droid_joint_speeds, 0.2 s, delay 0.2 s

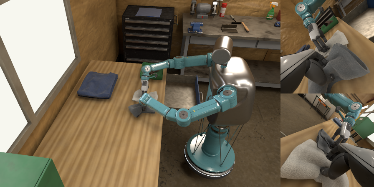R joints 91 4 -76 33 108 -68 -66, 642 -10 845, 0 5 -100, 6 100 5, 22, tips 15 31 122, 21 66 124, 4 70 124. L joints 82 29 -67 65 94 -62 -42, 639 127 844, 2 -4 -100, -37 93 -5, 24, tips 15 -29 123, 21 -67 125, 4 -69 124. Torso joints 212. Base. Camera 498 1307 1979, 11 -76 -64, -99 -14 1

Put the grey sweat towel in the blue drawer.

[-0.01, -0.05, 0.01, -0.08, 0.00, 0.00, -0.04, 0.99, 0.002, 0.011, -0.002, -0.001, -0.014, -0.004, -0.002, -0.014, -0.001, 0.01, -0.03, 0.00, -0.03, 0.00, 0.00, 0.00, 0.99, -0.003, -0.008, -0.003, 0.001, 0.010, -0.001, 0.000, 0.005, -0.001, 0.000, 0.000, 0.000, 0.00]
